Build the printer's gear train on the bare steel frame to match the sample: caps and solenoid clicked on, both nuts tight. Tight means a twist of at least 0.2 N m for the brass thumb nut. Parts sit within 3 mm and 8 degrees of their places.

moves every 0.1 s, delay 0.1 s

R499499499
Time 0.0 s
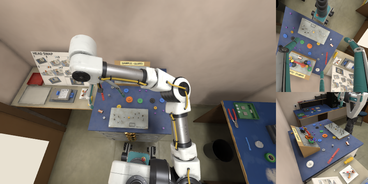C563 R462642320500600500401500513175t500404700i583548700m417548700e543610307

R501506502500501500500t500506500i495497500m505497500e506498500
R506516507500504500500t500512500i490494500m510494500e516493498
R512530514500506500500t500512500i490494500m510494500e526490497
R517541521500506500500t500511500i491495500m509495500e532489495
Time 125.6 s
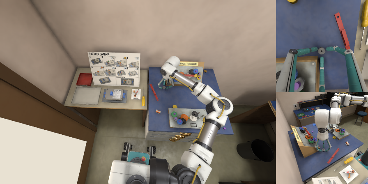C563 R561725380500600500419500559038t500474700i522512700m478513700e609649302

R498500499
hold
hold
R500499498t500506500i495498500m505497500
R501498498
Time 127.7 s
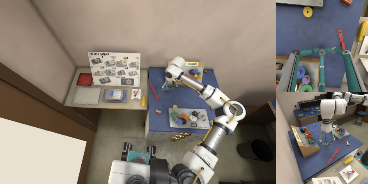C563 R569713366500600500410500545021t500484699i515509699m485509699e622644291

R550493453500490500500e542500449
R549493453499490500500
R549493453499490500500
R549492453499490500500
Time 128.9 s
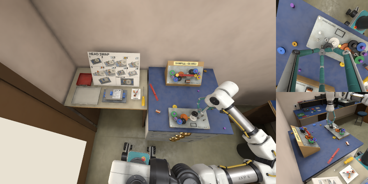C563 R621708318499600501400499509021t500484699i515509699m485509699e648652232

R515506484499495499500
R506503493
hold
R499499499
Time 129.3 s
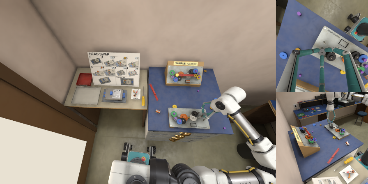C563 R625710314500600500400500505021t500484699i515509699m485509699e648653227

hold
R499499499
R499501499
R499502499
R499504499
R499504499
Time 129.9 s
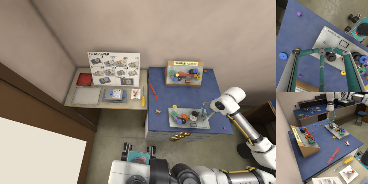C563 R625711314500600500400500505021t500484699i515509699m485509699e648653227

R499504499
R499502499
R499501499
hold
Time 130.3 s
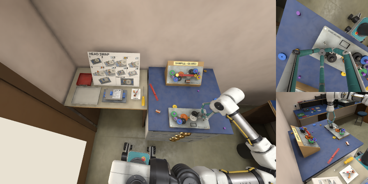C563 R625712314500600500400500505021t500484699i514509699m485509699e649653227

hold
hold
R499502499
R499505499
R499506499
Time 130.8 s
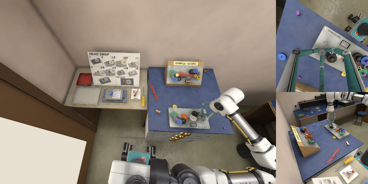C563 R625713314500600500400500505021t500484699i514509699m485509699e649654226

R499504499
R499502499t500509497i486490494m514492495
R499502499
hold
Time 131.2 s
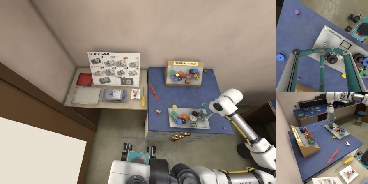C563 R625715314500600500400500505021t500484699i515509699m485509699e649654226

hold
hold
Rt500507498i489494496m511494496
Rt500502499i496498499m504498499
Rt500499500i501500500m499500500
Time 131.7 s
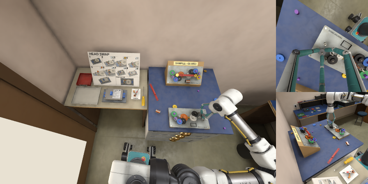C563 R625715314500600500400500505022t500484699i515509699m485509699e649654226

Rt500499500i501500500m499500500
Rt500498500i502500500m499501500
Rt500498500i502501500m498501500
Rt500494500i505503500m495503500
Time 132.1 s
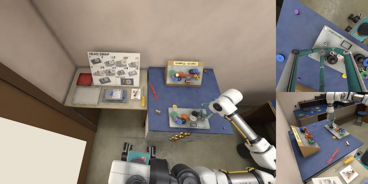C563 R625715314500600500400500505026t500481699i517510700m482511700e649654226

Rt500490500i508505500m492504500
hold
hold
hold
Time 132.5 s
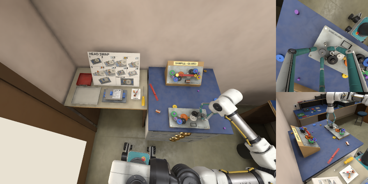C563 R625715314500600500400500505045t500471699i525515700m475515700e649654226

hold
R499497499
R499488499
R497478500
R492472503500503500500
R483474508500505500500
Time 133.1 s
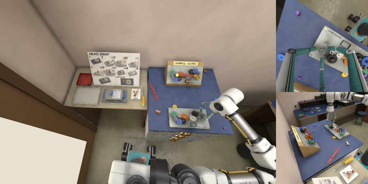C563 R625711314500600500400500505045t500471699i525515700m475515700e648653227

R469486517500509500500e498490526
R456499526500512500500
R448509530500514500500e494489543
R445513532500514500500e492491546
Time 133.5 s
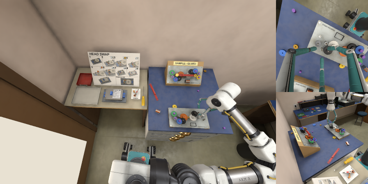C563 R614708322500600500401500516045t500471699i525515700m475515700e647650240

R445513531500514500500
R445514531500514500500
R448518529501514500500
R452523527501514500500
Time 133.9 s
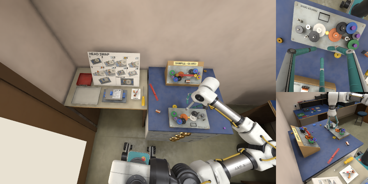C563 R595713332501600499406501533045t500471699i525515700m475515700e642647258

R467526518501512501500
R481526510501509501500e494505514
R493519503e499506503
R497511501e500502500
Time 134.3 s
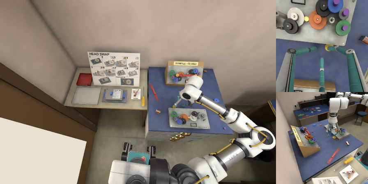C563 R585722339500600499411501546045t500471699i525515700m475515700e640649265

R498504503e499503502
R499501507
R500501512
R500501516
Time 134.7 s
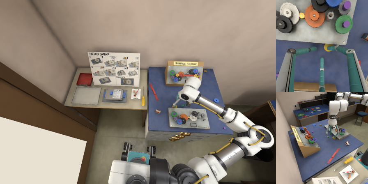C563 R585724341500600500411500546045t500471699i526514699m475515700e639649267

R500501516
R500499514i499502501
R499493509500502499500
R497487503500505499500
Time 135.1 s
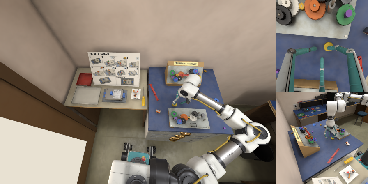C563 R585724346500600500411500547045t500471699i526514699m475515700e637649271

R491485495500510499500
R485489489501513500500
R483496488501516500500i500499500
R485502489500515500500
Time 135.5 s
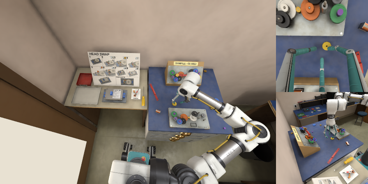C563 R582720345500600500418500557045t500471699i525515700m475515700e637648271

R490503493500511500500
hold
hold
hold
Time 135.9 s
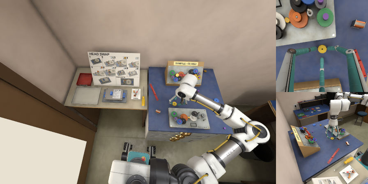C563 R579721343500600500425500567045t500471699i525515700m475515700e637648271

R498503497
R497507495
R497512495e502503497
R498512497
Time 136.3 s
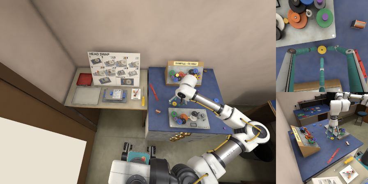C563 R578723342500600500425500567045t500471699i525515700m475515700e637649271

R499509498
hold
hold
R500500499t500502501i497498500m503499500
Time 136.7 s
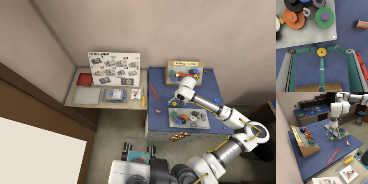C563 R578726342500600500425500567045t500471699i525515700m474515700e637649271

R500499500t500504501i496497500m504498500
Rt500504500m504498500
Rt500506500i495497500m504497500
Rt500506500i495498500m504497500
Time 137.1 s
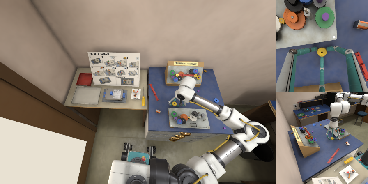C563 R578726342500600500425500567037t500475700i521512700m478513699e637649271

Rt500505500i495498500m504497500
Rt500501500i499500500m504498500
Rt500504499i495497499m505498499
Rt500508498i490494497m510495497
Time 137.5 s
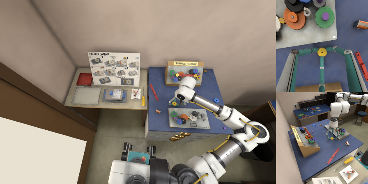C563 R578726342500600500425500567031t500479700i520511700m480511700e637649271

R499499499t500512496i484491495m514492495
hold
R499497499i485491495
R501486498500502500500m514491495
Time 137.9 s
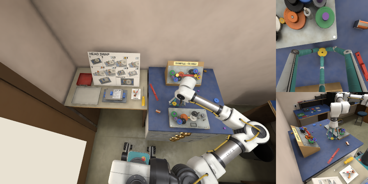C563 R579726342500600500425500567029t500481699i519511700m481511699e637649271

R505474495500504500500
R517465485500507500500
R531465475500509500500
R542471467500510500500
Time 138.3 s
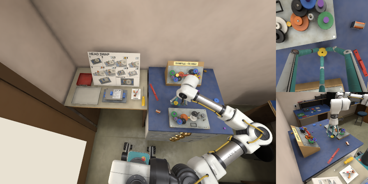C563 R582717339500600500429500571029t500481699i519511700m482511699e640647264

R548479463499510500500
R550484462499510499500
R550486462499510499500
R549486462500510499500
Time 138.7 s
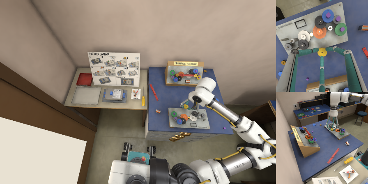C563 R599710326500600500439500579029t500481699i519511700m482511699e646649245

R550486462500510500500
R550489461499510500500
R548494463499510500500
R537505470499509499500
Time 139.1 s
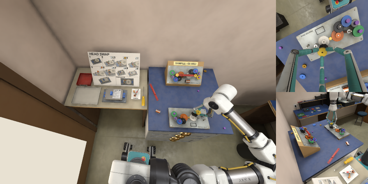C563 R617706313499600500449499586029t500481699i519511700m482511699e649652226

R524514480499508499500
R511513490
R504507496
hold
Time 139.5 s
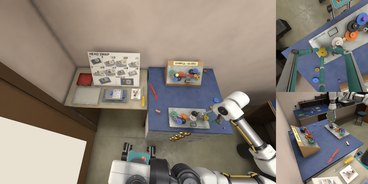C563 R626710307500600500456500590029t500481699i519511700m482511699e648654220

hold
hold
R498500499
R498501498
R499503498
